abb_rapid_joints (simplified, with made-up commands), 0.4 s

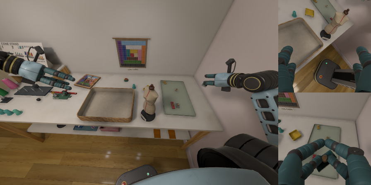R joints -37 45 64 129 63 -70 98, 406 -527 366, 79 -17 -59, -21 -98 0, 0, tips 19 -6 131, 19 7 130, -19 12 131, -19 -12 131. L joints 74 51 -49 84 -64 90 -109, 522 173 435, 2 -74 -68, -82 -40 41, 112, tips 19 66 131, 19 -66 131, -19 -66 131, -19 66 131. Torso joints 778. Base. Camera 127 -27 698, 65 -21 -73, -31 -95 0
T_ROB_R: MoveAbsJ [-37.1,44.6,64.3,129.5,62.7,-69.8,97.7], v10, fine, tool0;
T_ROB_R: g_MoveTo 0.0;
T_ROB_R: Set_thumb [18.6,-6.2,130.6];
T_ROB_R: Set_index [18.6,7.1,130.3];
T_ROB_R: Set_middle [-18.6,12.4,131.1];
T_ROB_R: Set_ring [-18.6,-11.6,131.3];
T_ROB_L: MoveAbsJ [74.4,50.7,-49.1,84.0,-63.6,89.8,-108.6], v10, fine, tool0;
T_ROB_L: g_MoveTo 111.7;
T_ROB_L: Set_thumb [18.6,66.1,131.0];
T_ROB_L: Set_index [18.6,-66.1,131.0];
T_ROB_L: Set_middle [-18.6,-66.1,131.0];
T_ROB_L: Set_ring [-18.6,66.2,131.0];
Set_torso [778.1];
Set_base [0.0,0.0,0.0];

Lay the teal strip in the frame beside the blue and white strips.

T_ROB_R: MoveAbsJ [-37.0,44.9,64.0,129.5,62.4,-69.8,98.1], v150, fine, tool0;
T_ROB_R: Set_thumb [18.6,-4.7,129.5];
T_ROB_R: Set_index [18.6,4.1,128.8];
T_ROB_R: Set_middle [-18.6,6.7,128.8];
T_ROB_R: Set_ring [-18.6,-5.2,129.0];
T_ROB_L: MoveAbsJ [74.4,50.6,-49.2,83.5,-63.6,90.0,-109.0], v150, fine, tool0;
Set_base [27.6,28.5,1.5];
